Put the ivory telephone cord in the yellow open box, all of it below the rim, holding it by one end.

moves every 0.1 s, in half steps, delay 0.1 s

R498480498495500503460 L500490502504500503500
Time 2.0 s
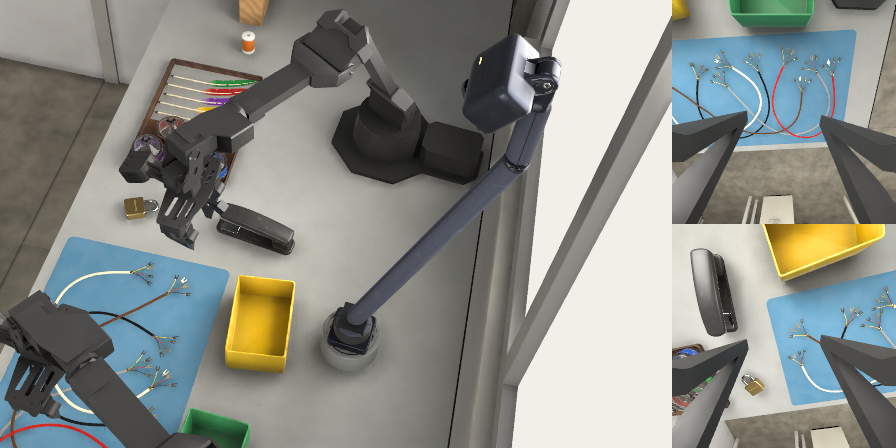C554 R465817470501600501472502404066 L428801390501600499472499404066

R490484498495498503460
R478488500495496503460
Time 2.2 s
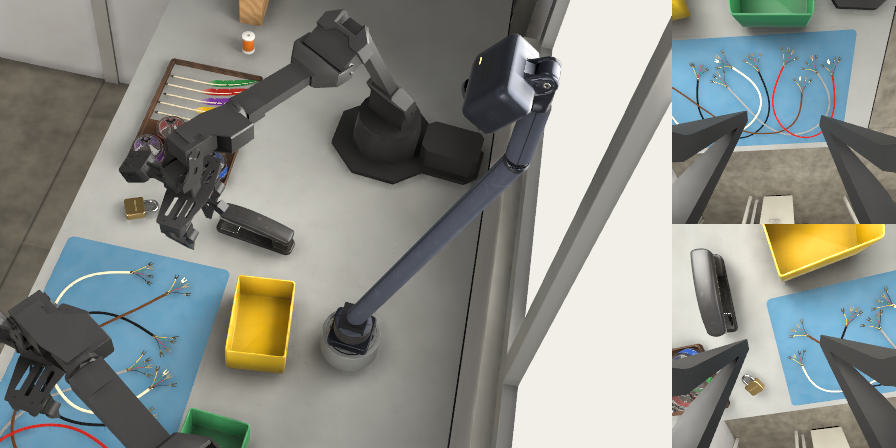C554 R465817470501600501473502404056 L428801390501600499472499404066

R449498502495490505468
R418512505495484505500
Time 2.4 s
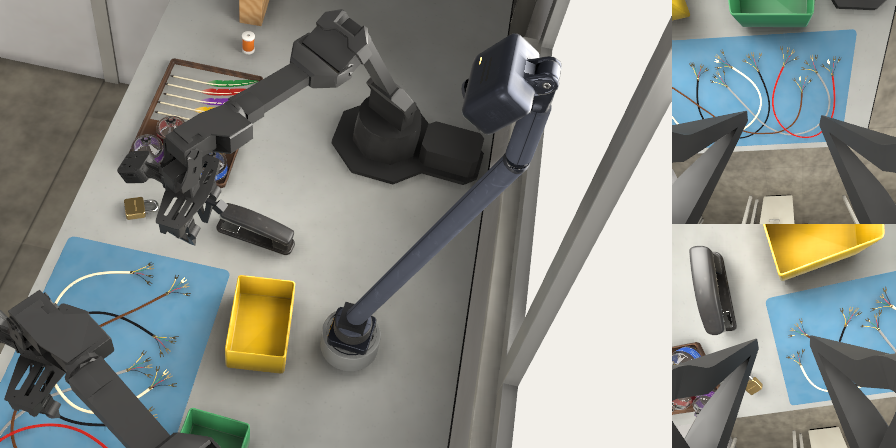C554 R463818470501600501475501403038 L428801390501600499472499404066

R395524509495480505500
R382534508497478506500
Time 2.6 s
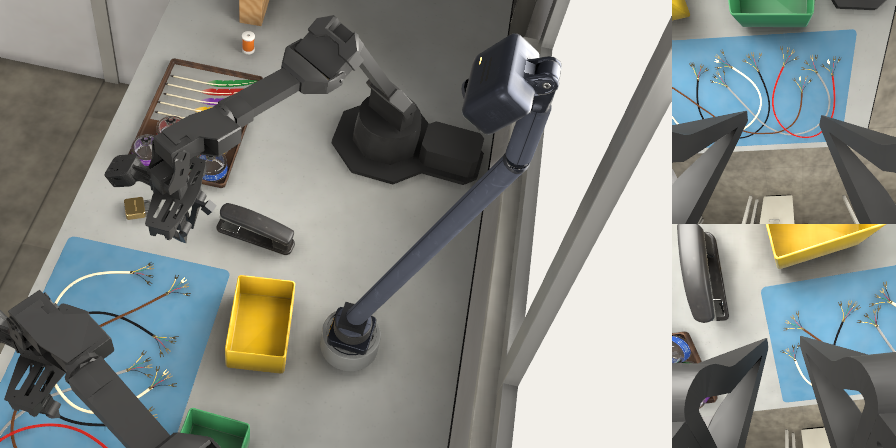C554 R458820470500600500480500402025 L428801390501600499472499404066

R382546508497476506500
R391558506497476506500
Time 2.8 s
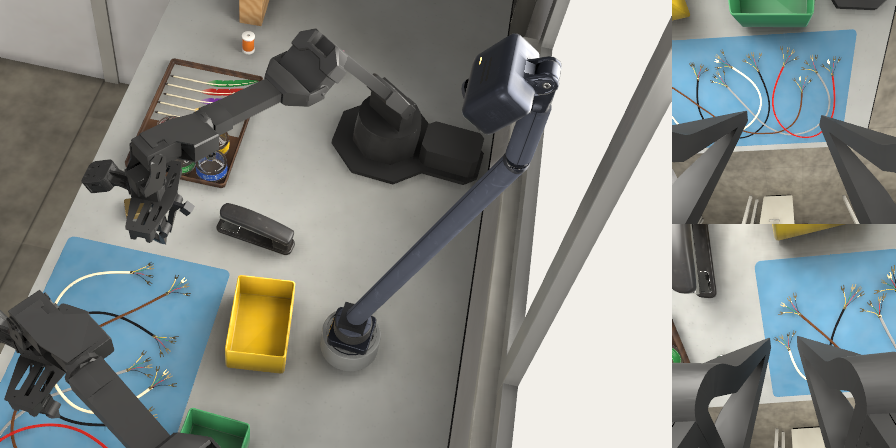C554 R448824471500600500487500401024 L428801390501600499472499404066

R408564503495476505500
R428566503495478505500
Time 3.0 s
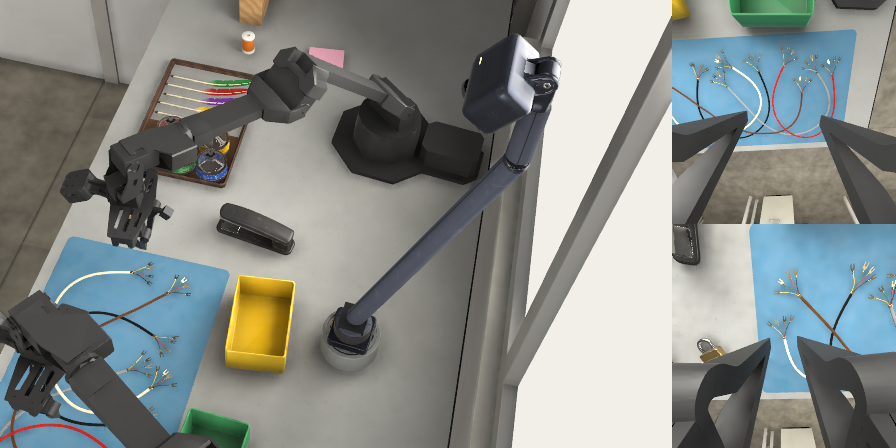C554 R438832472500600500496500400024 L428801390501600499472499404066

R451556499495482505500
R471538494495488505500
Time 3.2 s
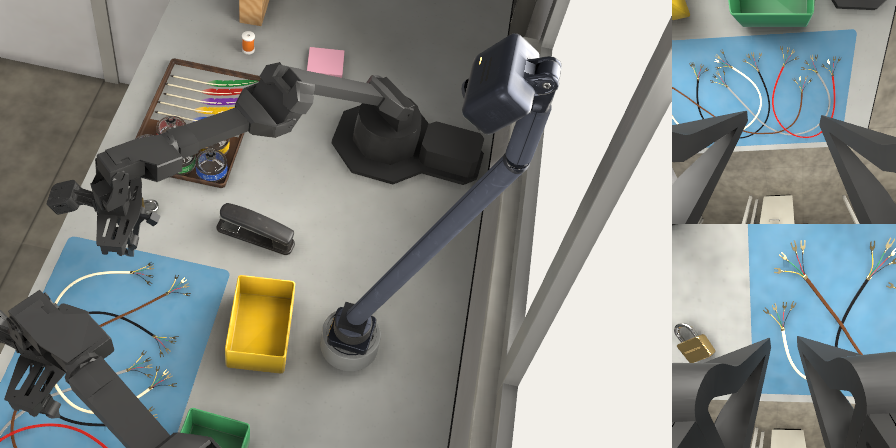C554 R434839472500600499502499400024 L428801390501600499472499404066

R483518493
hold
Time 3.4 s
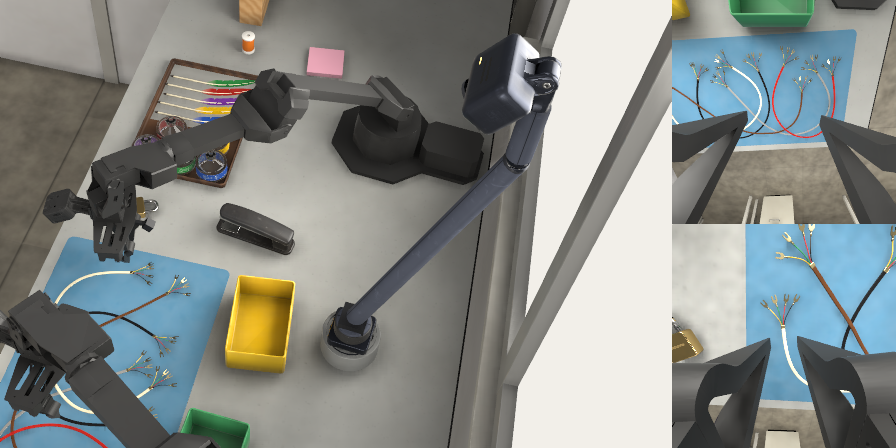C554 R432842472499600499504499400024 L428801390501600499472499404066

R495492495497498506500
hold
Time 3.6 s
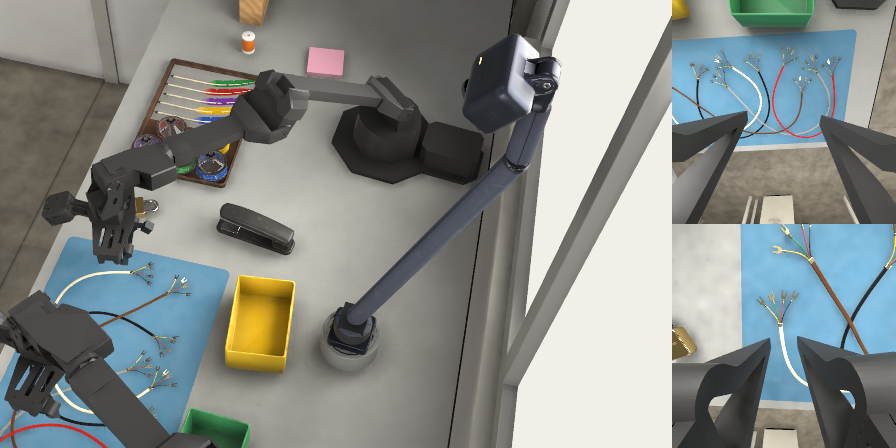C554 R432843472499600498505498400024 L428801390501600499472499404066

hold
R496480497
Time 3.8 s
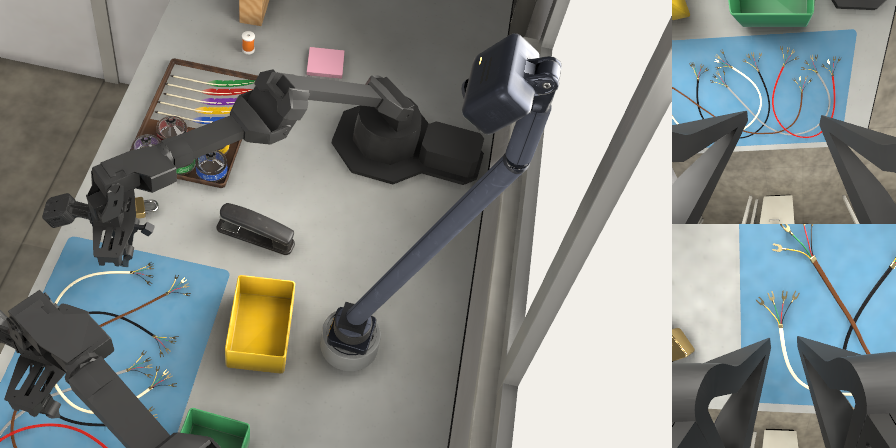C554 R432844472499600498505499400024 L428801390501600499472499404066

R496484497497498504500
R496494497
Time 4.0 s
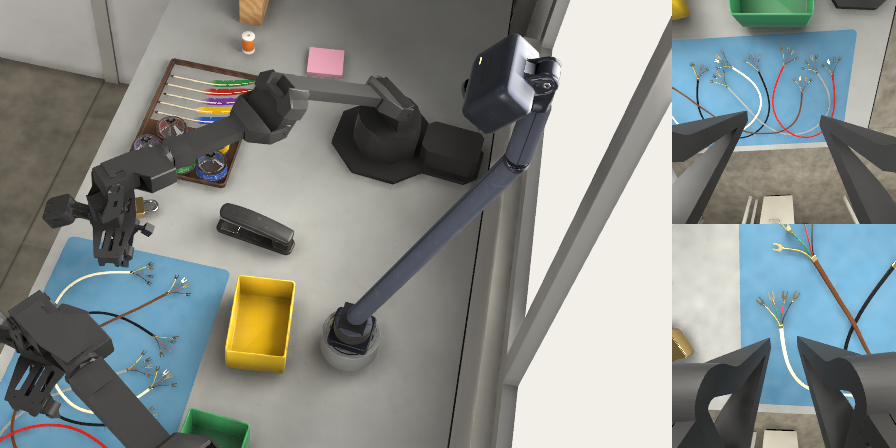C554 R432845472499600498505499400024 L428801390501600499472499404066

R498508500
R500520500498498502500
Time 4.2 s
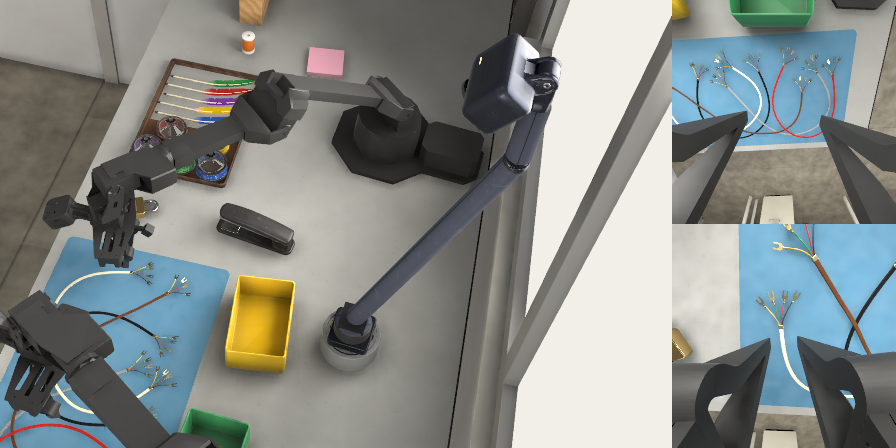C554 R432847472499600499505499400024 L428801390501600499472499404066

R498520500
R496514497497498504500
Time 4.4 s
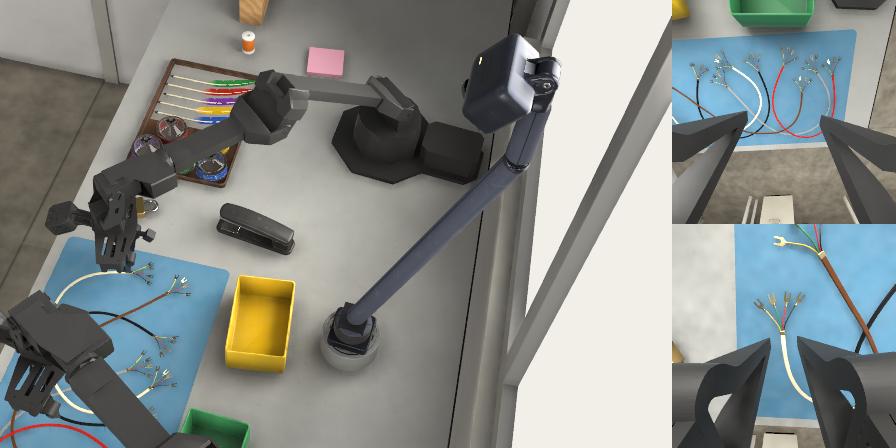C554 R433851472500600499506499400024 L428801390501600499472499404066

R494512497497498504500
R496510497
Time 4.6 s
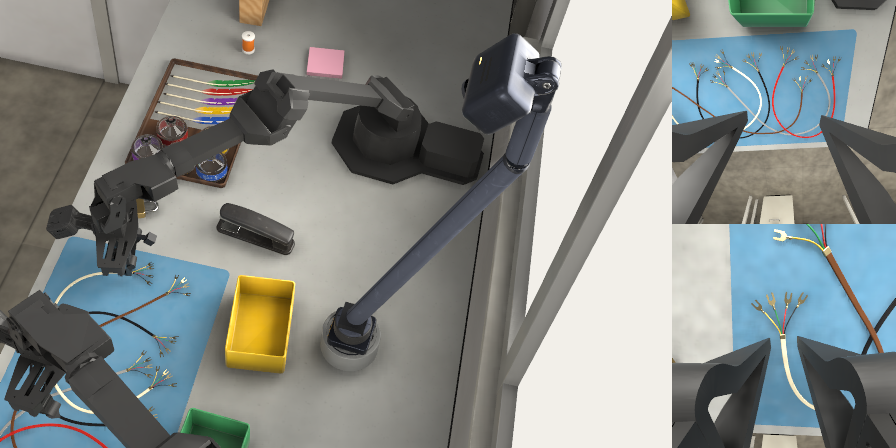C554 R433853472499600499506499400024 L428801390501600499472499404066

R496508497
R498504498500498502500
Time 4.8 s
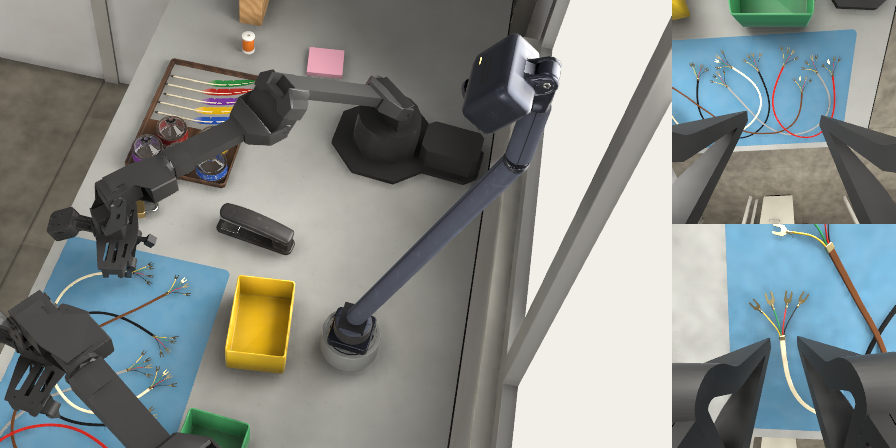C554 R432854472499600499507499400024 L428801390501600499472499404066

R498500498
hold
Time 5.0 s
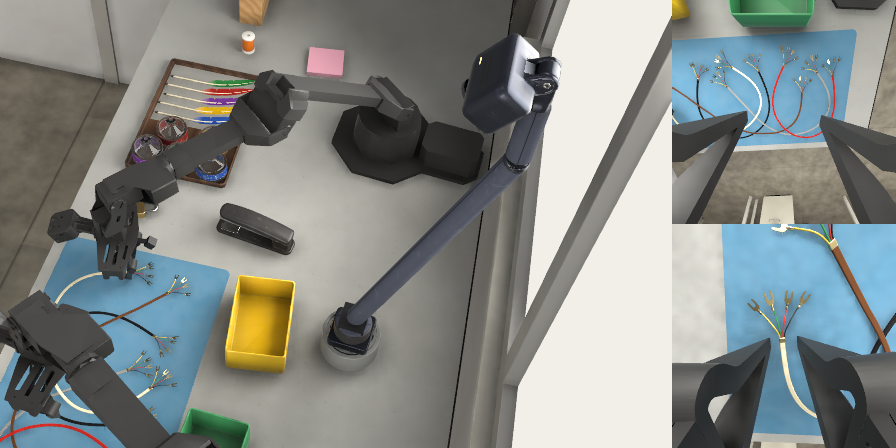C554 R433855472499600499507499400024 L428801390501600499472499404066

R496494497500498502476
hold
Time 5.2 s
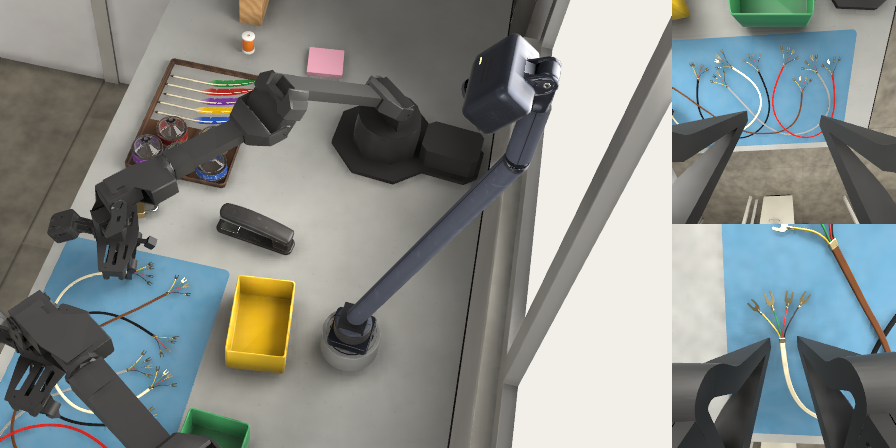C554 R432855472499600499507499400022 L428801390501600499472499404066

hold
R498494489
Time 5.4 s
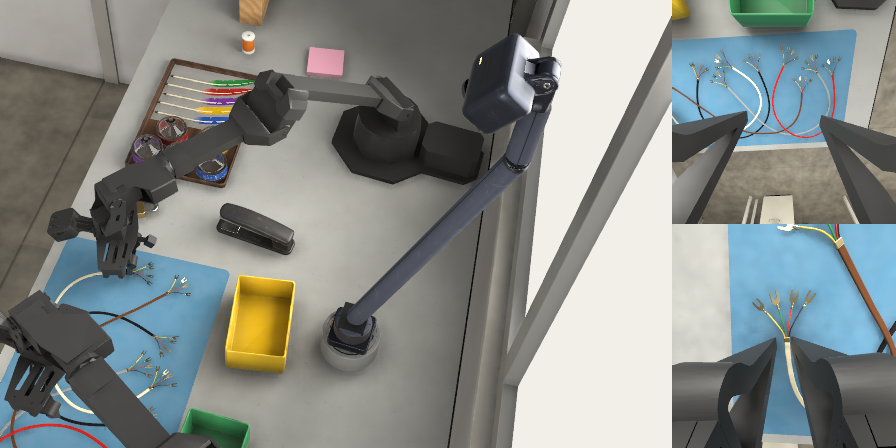C554 R432855473500600500506500400005 L428801390501600499472499404066

hold
hold
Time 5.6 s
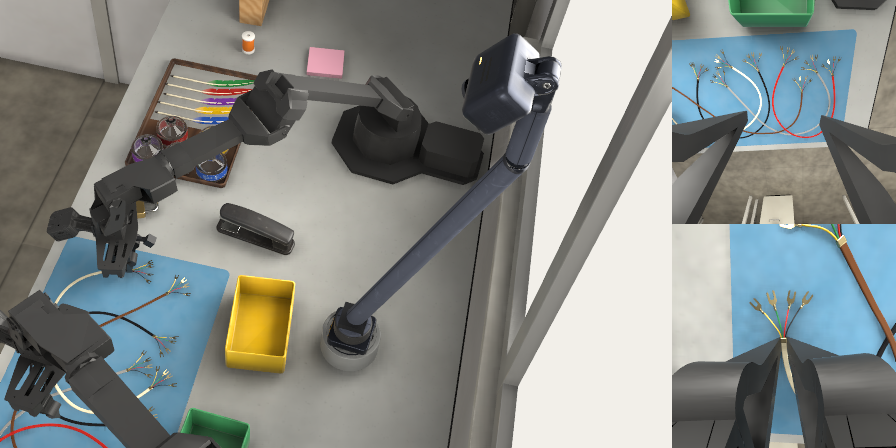C554 R432855473500600500507500400005 L428801390501600499472499404066

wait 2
R501486486
R501476486495498503500
R503456484495498505500
R508432481493498507500
R513396474490498512500
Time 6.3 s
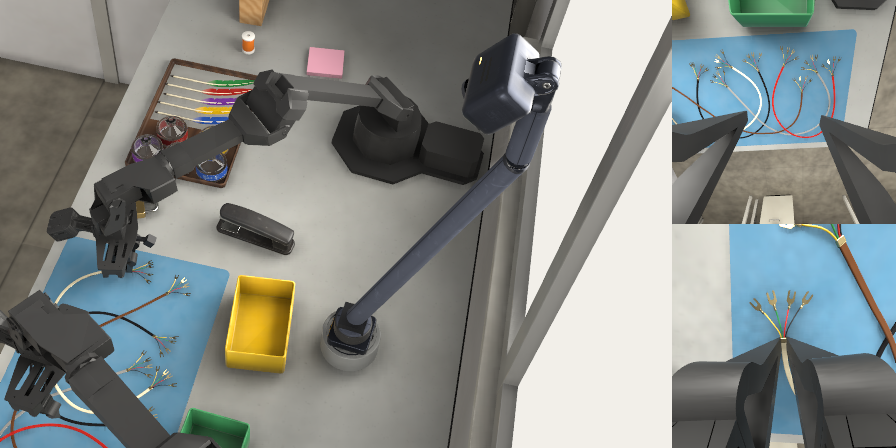C554 R432855473500600500507500400005 L428801390501600499472499404066

R516356470486500518500
R517328463481500523500
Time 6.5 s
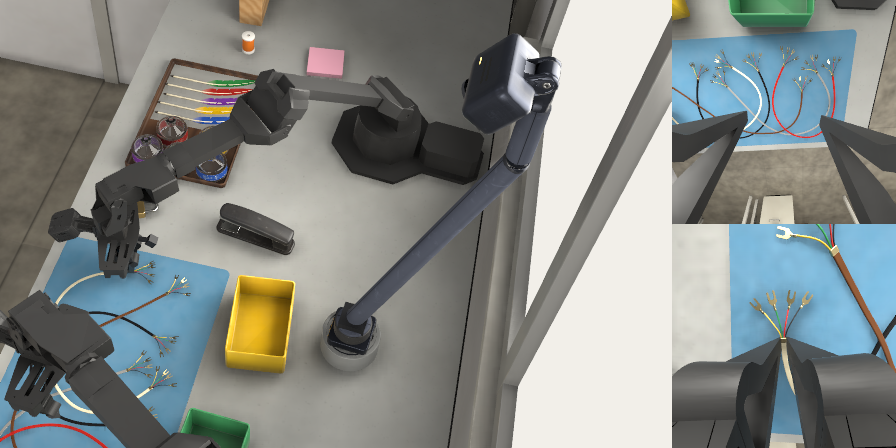C554 R434851472499600499507499400005 L428801390501600499472499404066

R522318459477500526500
R526316458474500528500
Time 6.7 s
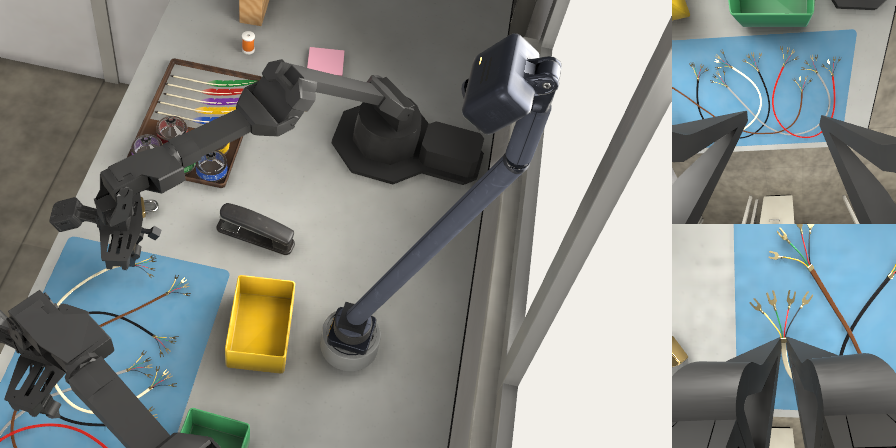C554 R435840469494600495507495400005 L428801390501600499472499404066

R529314455472500529500
R531312453470498531500
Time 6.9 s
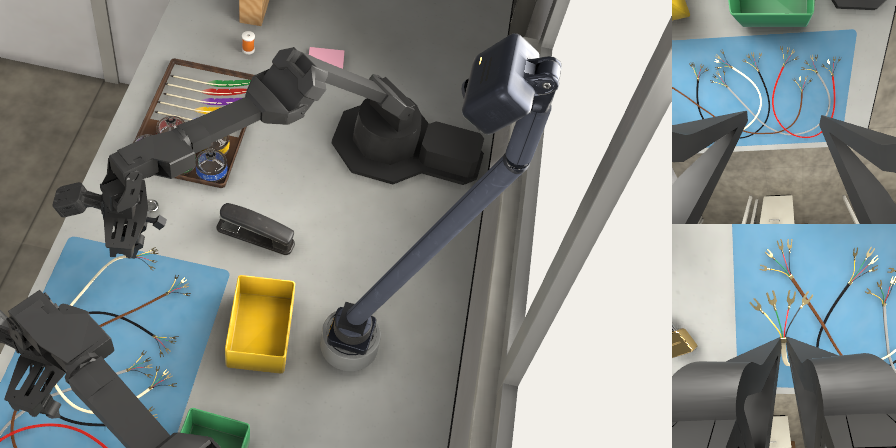C554 R437828466488599489507490401005 L428801390501600499472499404066

R534314451469498533500
R534314449465498534500
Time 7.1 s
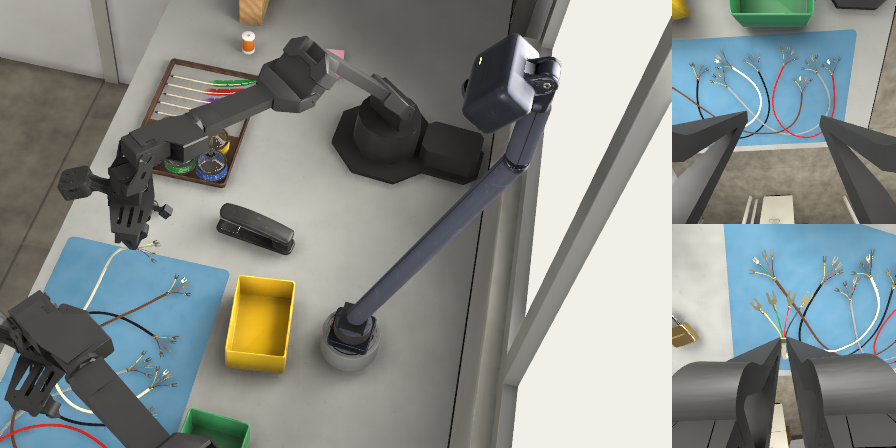C554 R439817462481597483509484402005 L428801390501600499472499404066

R536314450463498534500
R536314452461498535500
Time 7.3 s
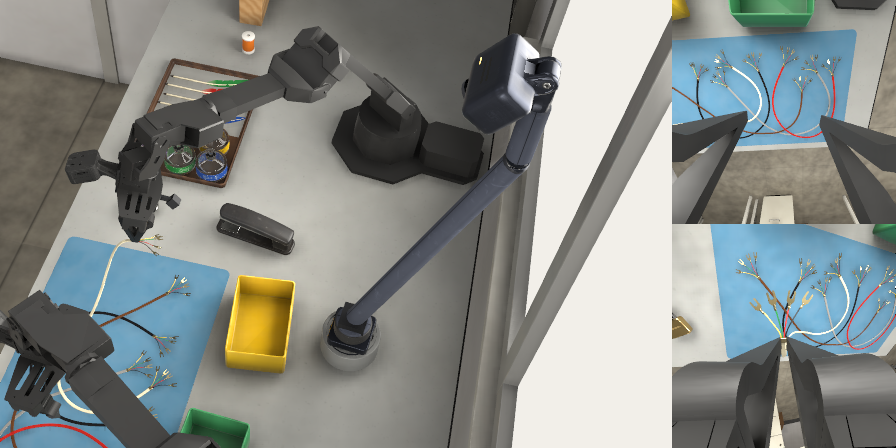C554 R441808459476594477510479403005 L428801390501600499472499404066

R535310454456498537500
R533304455452498538500
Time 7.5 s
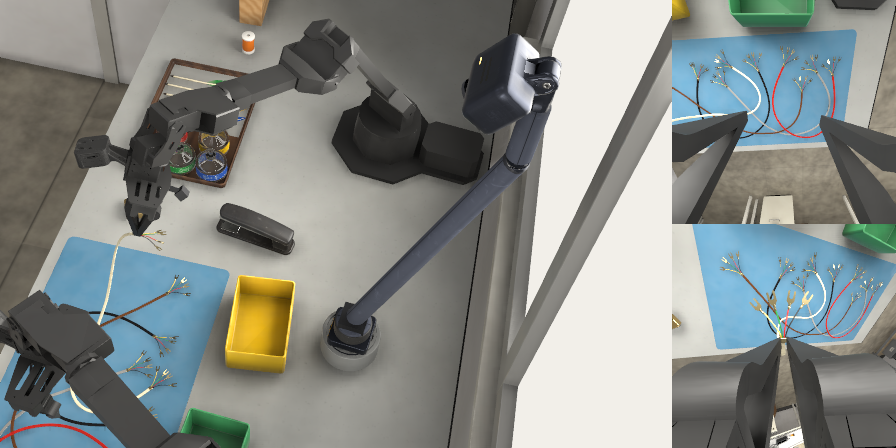C554 R444795454468589468512470405005 L428801390501600499472499404066

R532304459450498539500
R533310466450498537500
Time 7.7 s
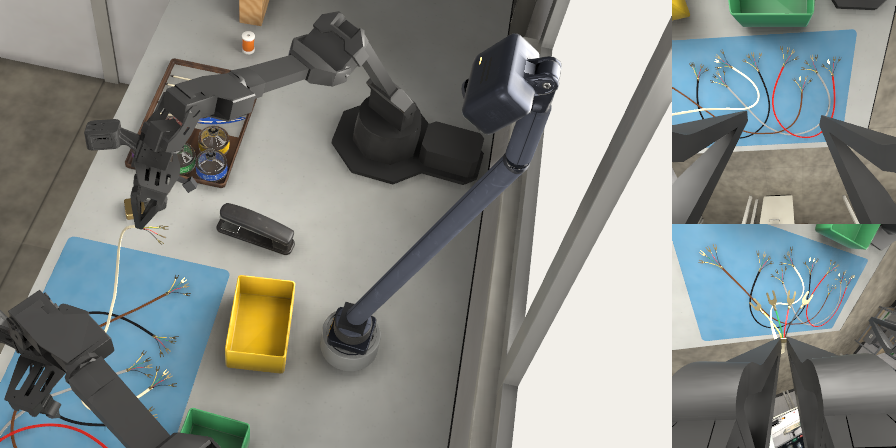C554 R446786451462584461515463408005 L428801390501600499472499404066

R537314468450498537500
R542320471451496535500
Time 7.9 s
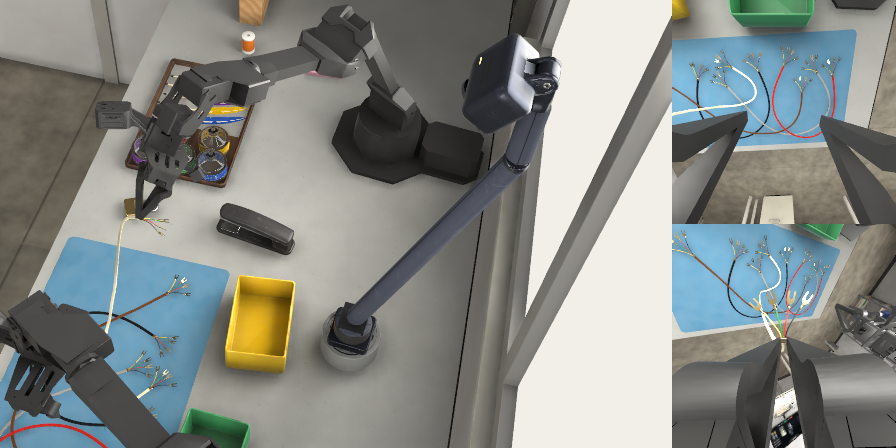C554 R448772446454572449520452414005 L428801390501600499472499404066

R546324474451496535500
R547328478451496533500
